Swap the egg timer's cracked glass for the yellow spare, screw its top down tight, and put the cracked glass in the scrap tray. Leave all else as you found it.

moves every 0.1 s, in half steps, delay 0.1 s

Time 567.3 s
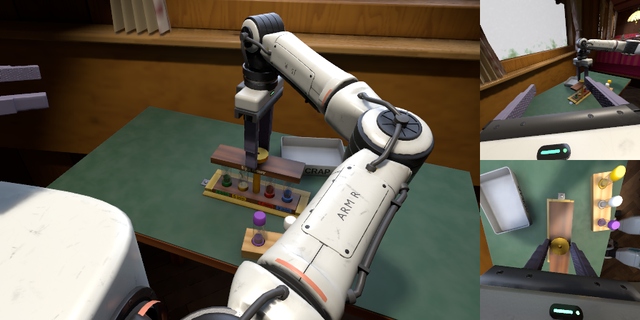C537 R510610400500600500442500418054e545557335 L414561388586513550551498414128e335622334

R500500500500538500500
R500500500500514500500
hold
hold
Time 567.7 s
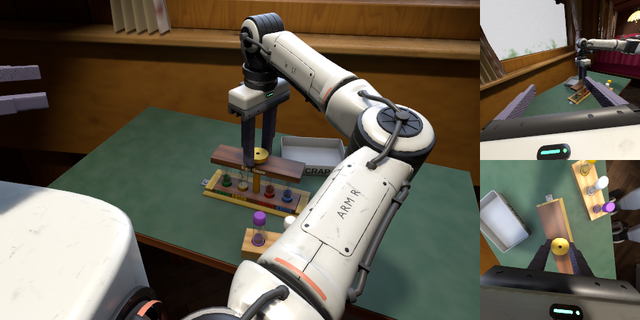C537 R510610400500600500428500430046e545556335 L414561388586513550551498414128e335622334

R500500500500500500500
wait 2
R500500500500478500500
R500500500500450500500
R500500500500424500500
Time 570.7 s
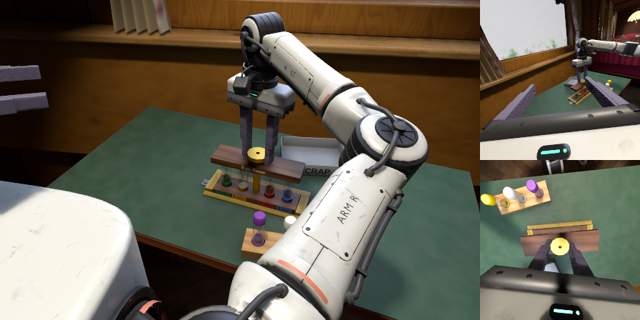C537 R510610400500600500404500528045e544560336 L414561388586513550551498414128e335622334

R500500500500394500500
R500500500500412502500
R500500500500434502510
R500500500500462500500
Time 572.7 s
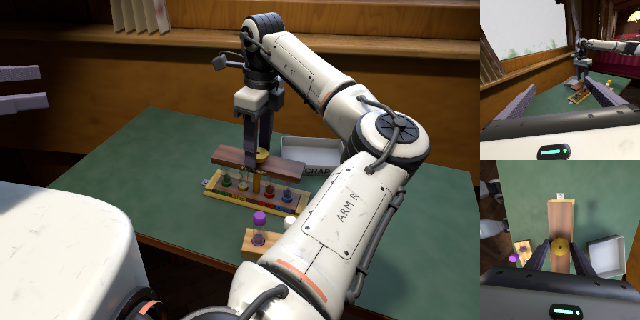C537 R510610400500600500566500575055e544558336 L414561388586513550551498414128e335622334

R500500500500606500500
R500500500500608500500
R500500500500608500500
R500500500500608500500
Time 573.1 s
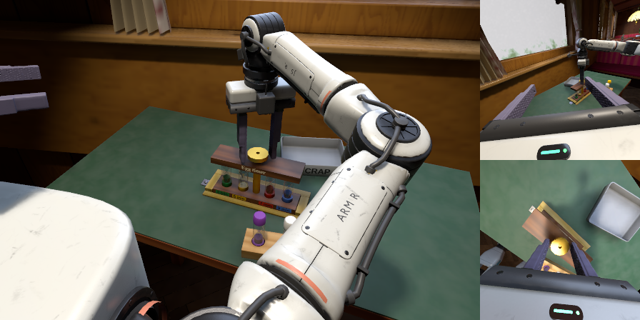C537 R510609400500600500600500502055e544558335 L414561388586513550551498414128e335622334

R500500500500608500500
R500500500500608500500
R500500500500608500500
R500500500500608500500
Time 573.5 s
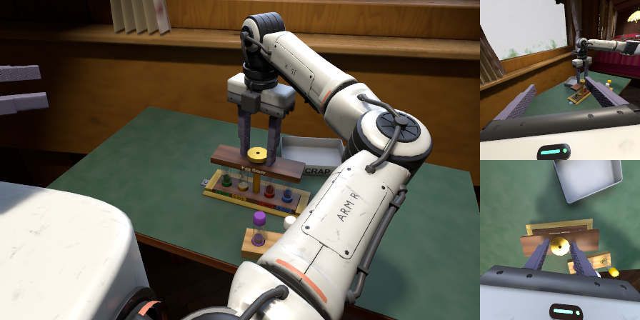C537 R510610400500600500569500428055e544558335 L414561388586513550551498414128e335622334

R500500500500608500500
R500500500500608500500
R500500500500608500500e500490498
R500500500500608500500
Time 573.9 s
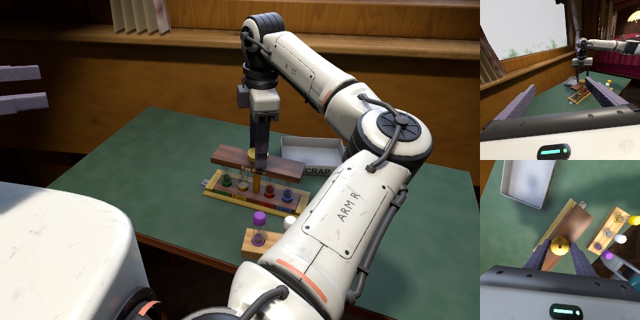C537 R510610400500600500493500400055e545557335 L414561388586513550551498414128e335622334

R500500500500604500500
R500500500500586500500
R500500500500564500477
R500500500500538500500
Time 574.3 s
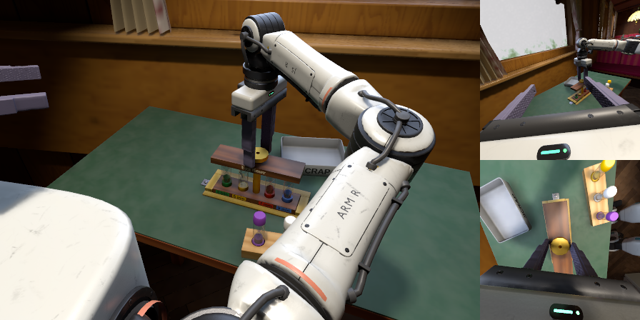C537 R510610400500600500433500426055e545556335 L414561388586513550551498414128e335622334

R500500500498516500500
hold
R500500500500500500500
hold
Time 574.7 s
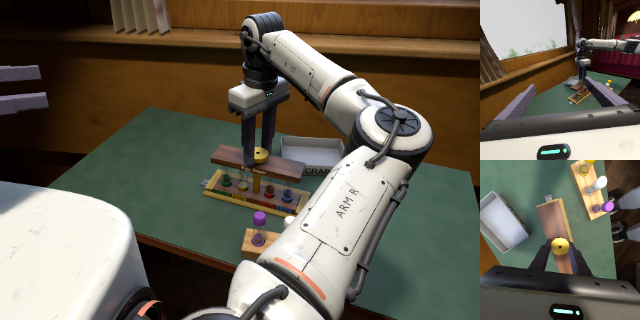C537 R510610400500600500428500431043e544556335 L414561388586513550551498414128e335622334

hold
hold
hold
R500500500500476500500
R500500500500450500500
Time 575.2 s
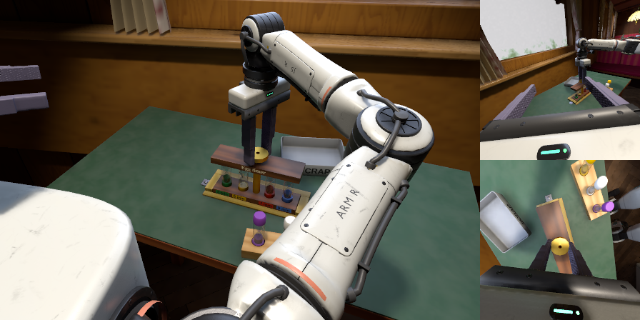C537 R510610400500600500430500429042e544556335 L414561388586513550551498414128e335622334

R500500500500424500500
R500500500500402500500
R500500500500394500500
R500500500500392500500
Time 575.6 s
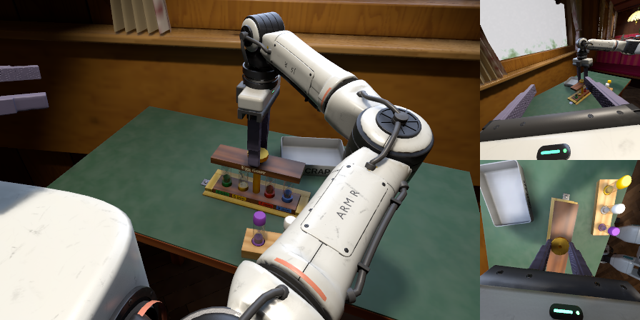C537 R510609400500600500496500400042e544557335 L414561388586513550551498414128e335622334

R500500500500392500500
R500500500500392500500
R500500500500392500500
R500500500500392500500
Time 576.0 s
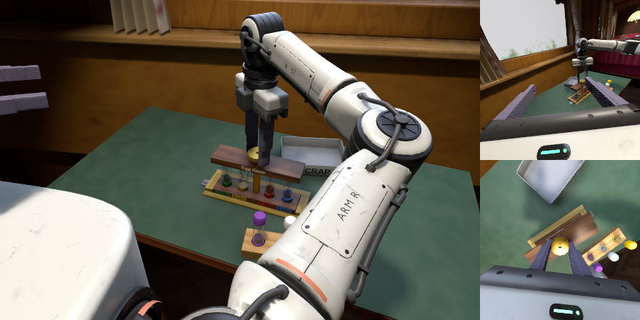C537 R510609400500600500563500423042e545558335 L414561388586513550551498414128e335622334

R500500500500392500500
R500500500500392500500
R500500500500392500500
R500500500500392500500
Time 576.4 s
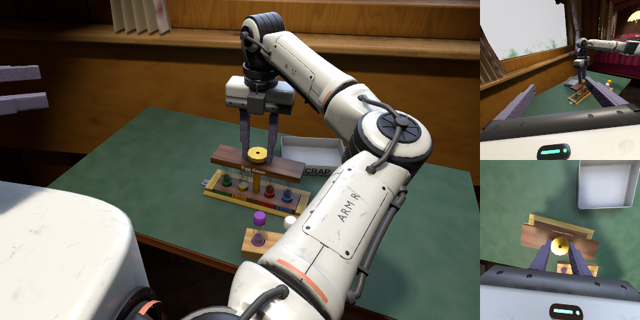C537 R510609400500600500600500495042e545559335 L414561388586513550551498414128e335622334

R500500500500392500500
R500500500500392500500
R500500500500392500500
R500500500500392500500
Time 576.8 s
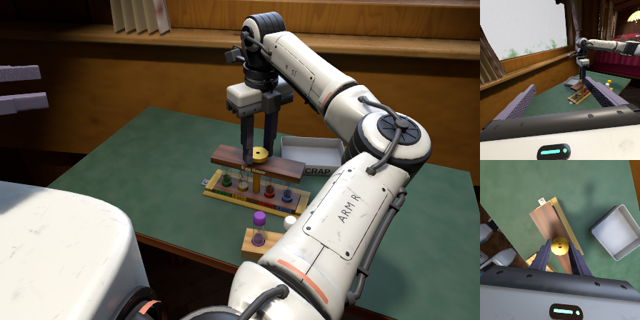C537 R510609400500600500571500570042e545559335 L414561388586513550551498414128e335622334

R500500500500392500500
R500500500500392500500
R500500500500392500500
R500500500500392500500
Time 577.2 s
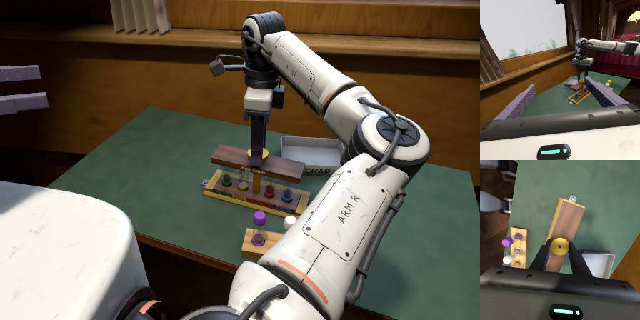C537 R510609400500600500496500600042e544560336 L414561388586513550551498414128e335622334

R500500500500392500500
R500500500500392500500
R500500500500392500500
R500500500500392500500
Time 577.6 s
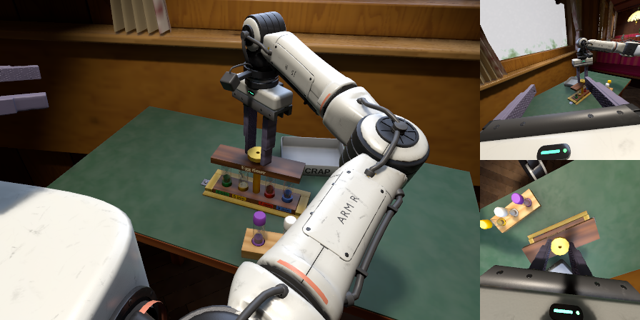C537 R510609400500600500424500565042e544560336 L414561388586513550551498414128e335622334

R500500500500390500500e500494498
R500500500500394500500
R500500500500414500500
R500500500500436500512
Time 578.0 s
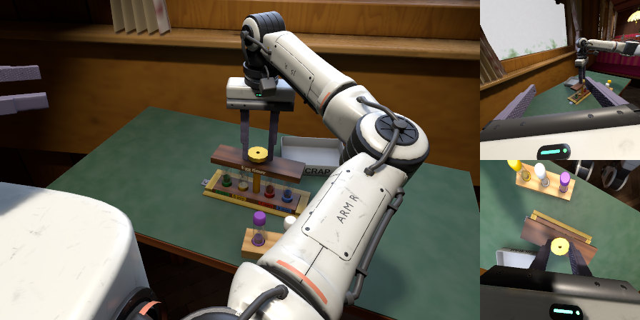C537 R510609400500600500400500490042e544559336 L414561388586513550551498414128e335622334

R500500500500462500500
hold
R500500500500518500500
R500500500500546500500
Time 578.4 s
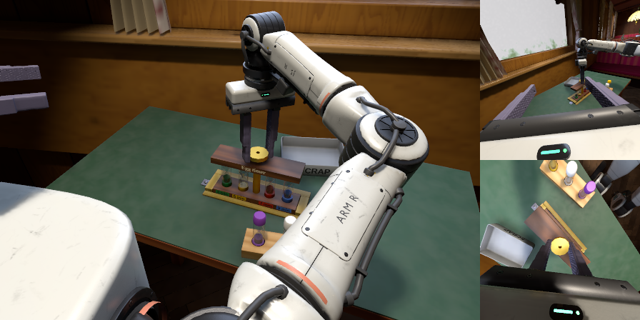C537 R510609400500600500405500469054e544560336 L414561388586513550551498414128e335622334

R500500500500576500500
R500500500500598500500
R500500500500606500500
R500500500500608500500
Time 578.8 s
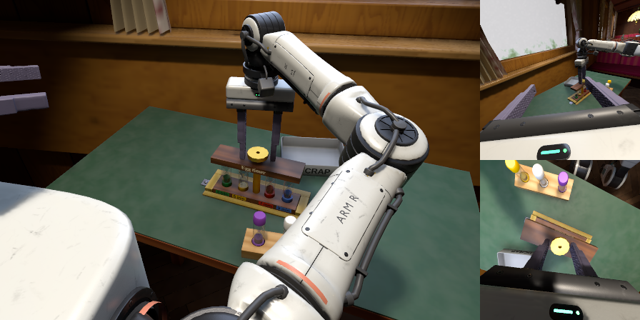C537 R510609400500600500405500531054e544559336 L414561388586513550551498414128e335622334

R500500500500608500500
R500500500500608500500
R500500500500608500500
R500500500500608500500
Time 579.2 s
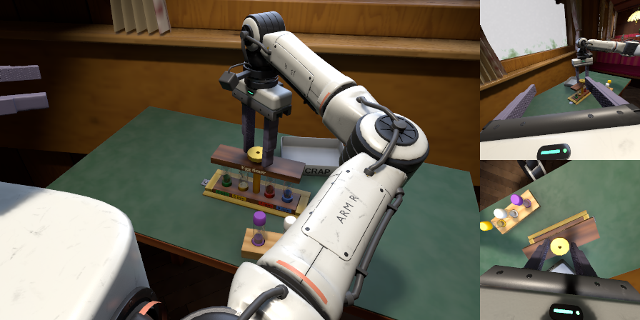C537 R510609400500600500459500591054e544559336 L414561388586513550551498414128e335622334

R500500500500608500500
R500500500500608500500
R500500500500608500500e503494497
R500500500500608500500
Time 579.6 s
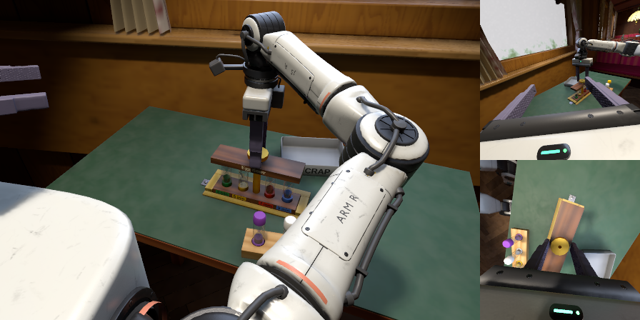C537 R510609400500600500540500592054e544559336 L414561388586513550551498414128e335622334

R500498500500608500500
R500500500500608500500
R500500500500608500500
R500500500500608500500
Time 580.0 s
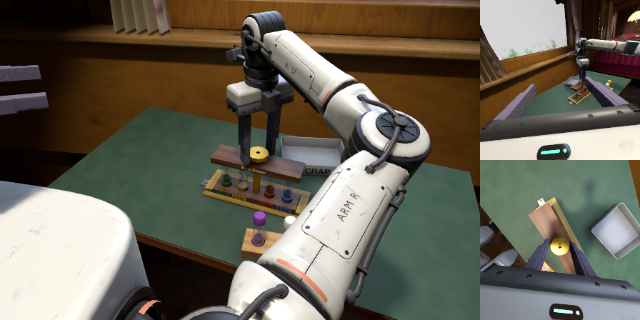C537 R510609400500600500595500533054e544558335 L414561388586513550551498414128e335622334

R500500500500608498500
R500500500500608498500
R500500500500608500500
R500500500500608500500
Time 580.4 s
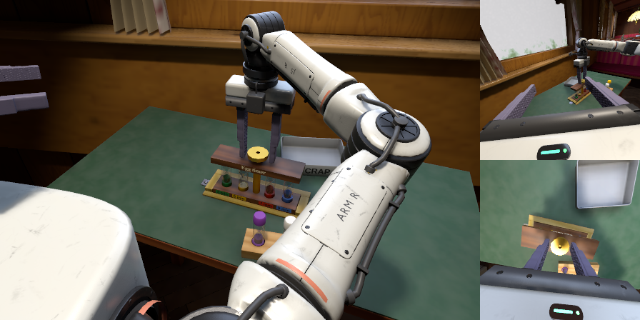C537 R510609400500600500588500452054e544558336 L414561388586513550551498414128e335622334

R500500500500608500500e500492498
R500500500500608500500
R500498500500608500500
R500500500500608500500
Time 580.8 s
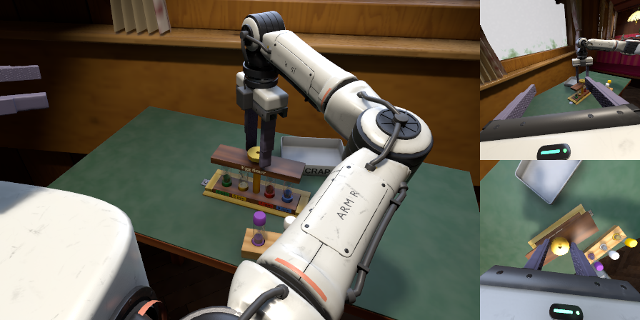C537 R510609400500600500524500403054e544557335 L414561388586513550551498414128e335622334

R500500500500608500500
R500500500500604500500
R500500500500586500500
R500500500500564500478
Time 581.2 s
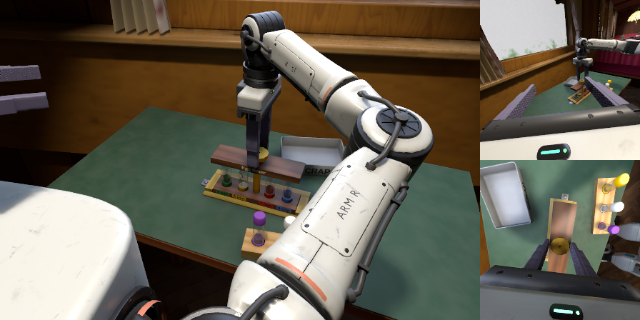C537 R510609400500600500447500415054e544557335 L414561388586513550551498414128e335622334

R500500500500538500500
R500500500500516500500
hold
R500500500
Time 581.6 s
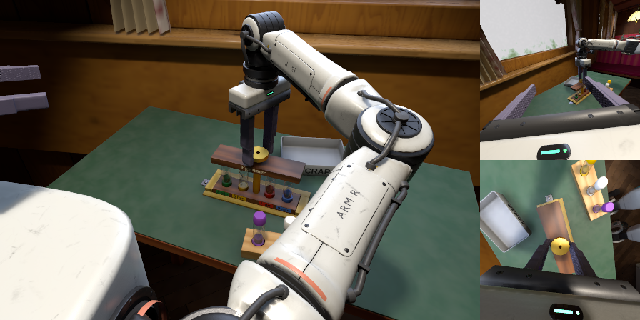C537 R510609400500600500428500431046e544557335 L414561388586513550551498414128e335622334

hold
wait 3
R500500500500478500500
R500500500500454500500
R500500500500428500500
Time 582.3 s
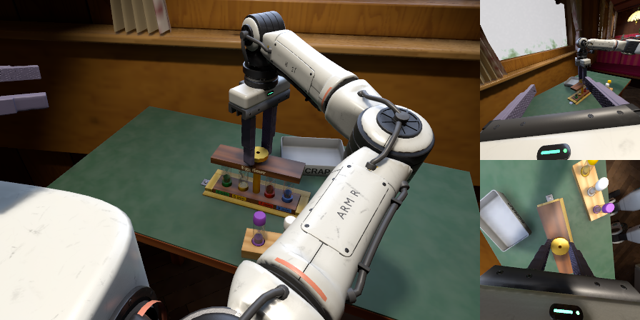C537 R510609400500600500441500419046e545557335 L414561388586513550551498414128e335622334

R500500500500408500500
R500500500500400500500
R500500500500400500500
R500500500500398500500
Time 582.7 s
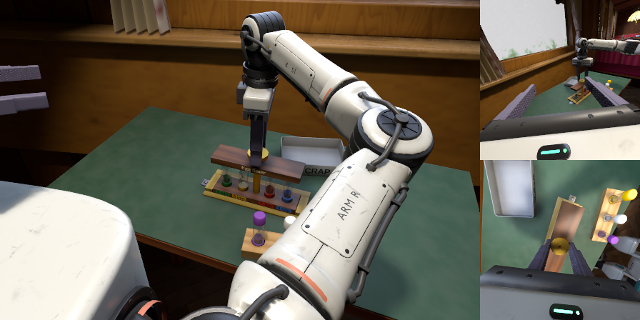C537 R510609400500600500501500400046e545557335 L414561388586513550551498414128e335622334

R500500500500398500500
R500500500500398500500
R500500500500398500500
R500500500500400500500
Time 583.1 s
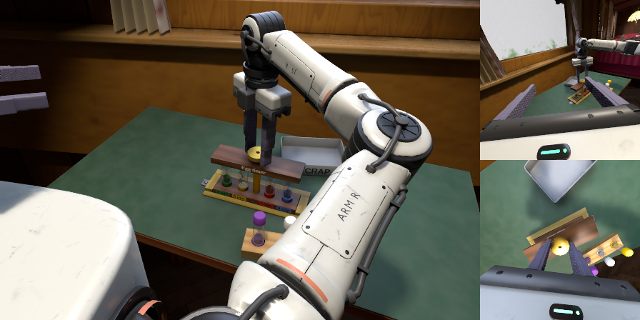C537 R510609400500600500578500437046e545558335 L414561388586513550551498414128e335622334

R500500500500400500500
R500500500500398500500
R500500500500398500500
R500500500500398500500
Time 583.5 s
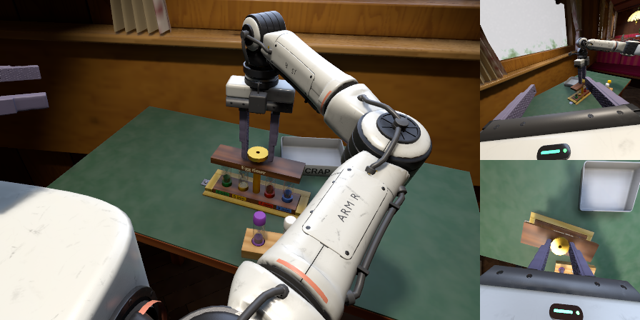C537 R510609400500600500600500500046e544559336 L414561388586513550551498414128e335622334

R500500500500398500500e500494498
R500500500500398500500
R500500500500398500500
R500500500500398500500
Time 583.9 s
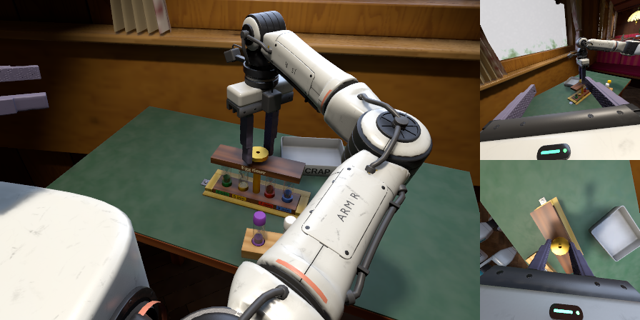C537 R510609400500600500571500570046e544558335 L414561388586513550551498414128e335622334

R500500500500400500500
R500500500500400500500
R500500500500398500500
R500500500500398500500
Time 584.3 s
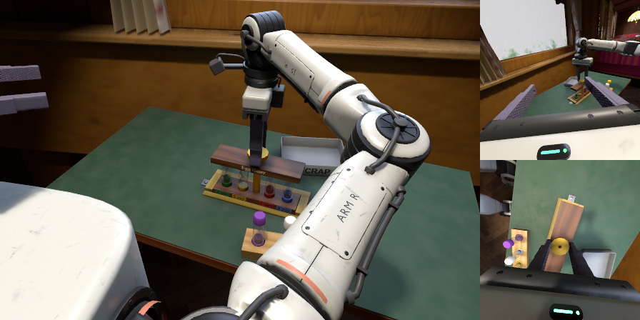C537 R510609400500600500501500600046e544559336 L414561388586513550551498414128e335622334

R500500500500398500500
R500500500500398500500
R500500500500398500500
R500500500500398500500
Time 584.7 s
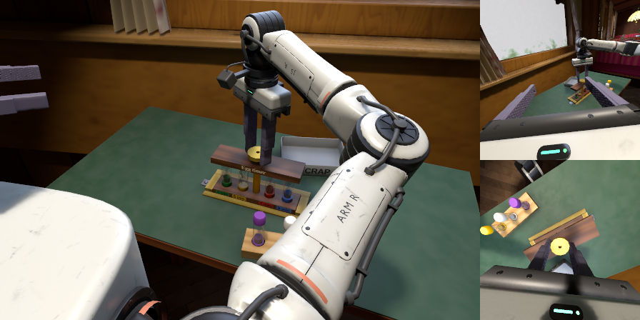C537 R510609400500600500424500565046e544559336 L414561388586513550551498414128e335622334

R500500500500400500500
R500500500500400500500
R500500500500402500500
R500500500500420500500
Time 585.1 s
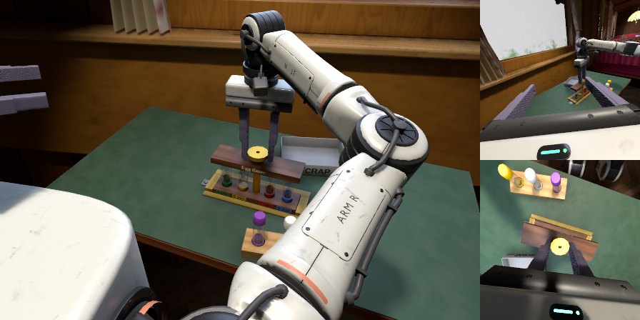C537 R510609400500600500400500494046e544560336 L414561388586513550551498414128e335622334

R500498500500442500500
R500494500500468500500
R500490500
hold
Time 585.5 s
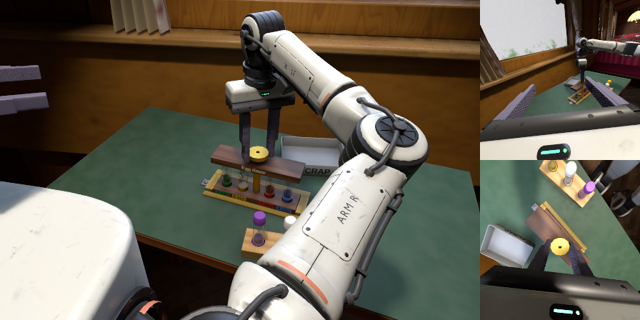C537 R510609400500600500406500467046e544560336 L414561388586513550551498414128e335622334

hold
hold
hold
R498498500
R498502500500500500510
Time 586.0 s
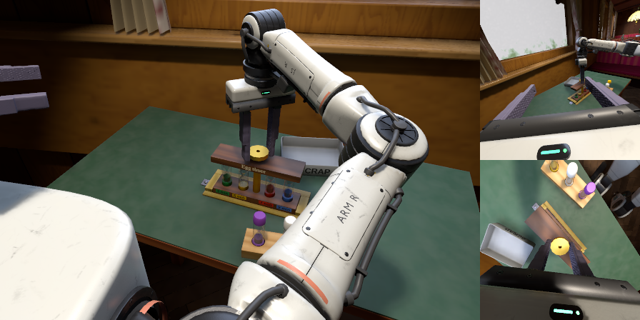C537 R510609400500600500406500467046e544560336 L414561388586513550551498414128e335622334

R500504498500500500509
hold
hold
hold
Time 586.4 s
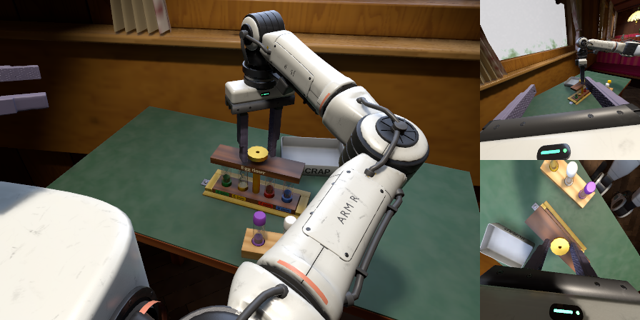C537 R510609400500600500406500467055e544560336 L414561388586513550551498414128e335622334

hold
R500500500500504500500
R500500500500524500500
R500500500500548500500
R500500500500574500500
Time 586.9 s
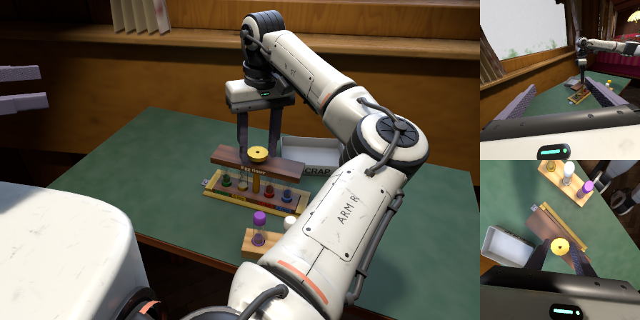C537 R510609400500600500402500480055e544560336 L414561388586513550551498414128e335622334

R500500500500596500500
R500500500500606500500
R500500500500608500500e500492498
R500500500500608500500
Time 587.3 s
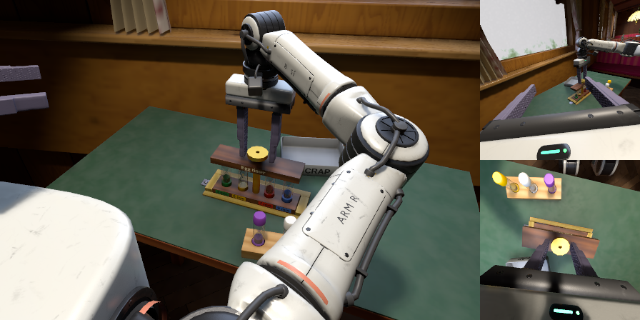C537 R510609400500600500414500550055e544559336 L414561388586513550551498414128e335622334

R500500500500608502500
R500502500500608502500
R500502500500608500500
R500500500500608500500
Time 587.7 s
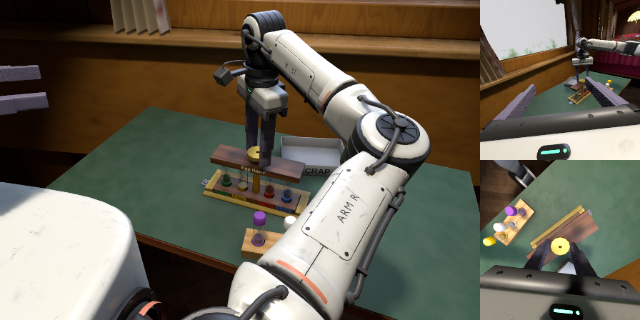C537 R510609400500600500479500598055e544559336 L414561388586513550551498414128e335622334

R500500502500608500500
R500500500500608500500
R500500500500606500500
R500498500500606500500
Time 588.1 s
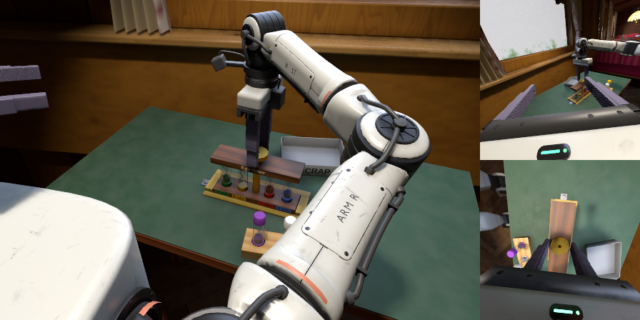C537 R510609400500600500558500581055e544559336 L414561388586513550551498414128e335622334

R500500500500608500500
R500500500500608500500
R500500500500608500500
R500500500500608500500
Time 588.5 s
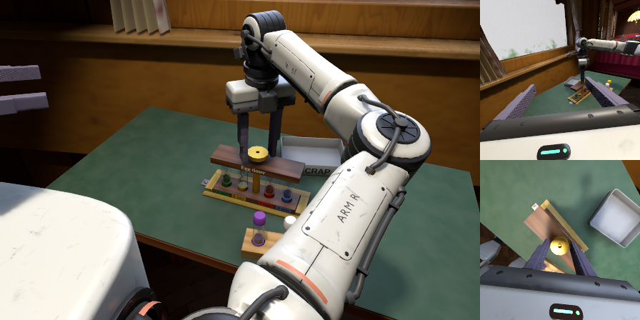C537 R510609400500600500599500512055e544558335 L414561388586513550551498414128e335622334

R500500500500608500500
R500500500500608500500e500488498
R500500500500608500500
R500498500500608500500
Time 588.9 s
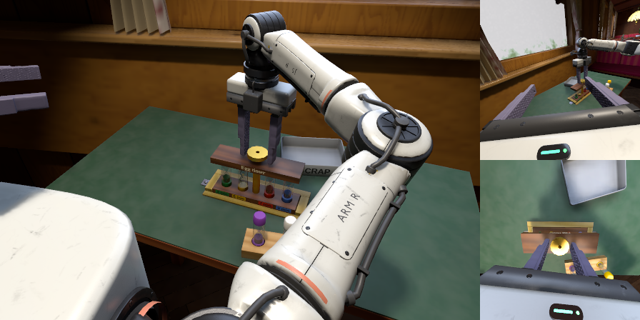C537 R510609400500600500576500435055e545557335 L414561388586513550551498414128e335622334

R500500500498608500500
R500500500498608500500
R500500500500608500500
R500500500500608500500
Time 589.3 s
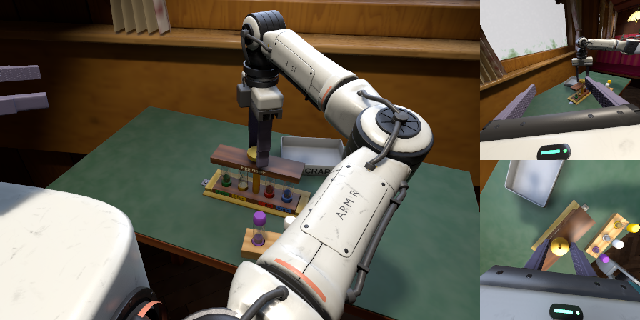C537 R510609400500600500503500400055e544556335 L414561388586513550551498414128e335622334

R500500500500604500500
R500500500500586500500
R500500500500564500478
R500500500500538500500
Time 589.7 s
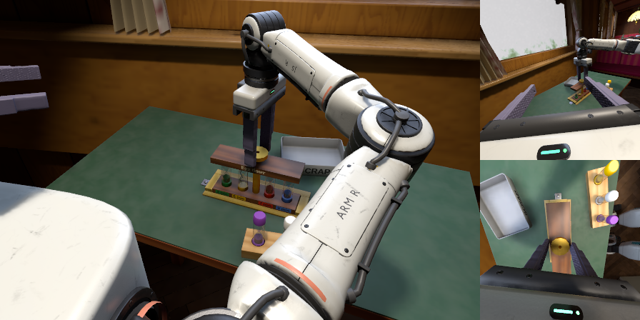C537 R510609400500600500437500423055e545556335 L414561388586513550551498414128e335622334

R500500500500516500500
hold
hold
hold
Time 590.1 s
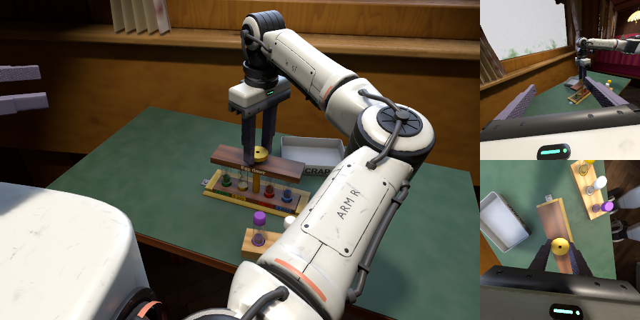C537 R510609400500600500428500431042e545556335 L414561388586513550551498414128e335622334

hold
hold
R500500500500478500500
R500500500500452500500
R500500500500428500500
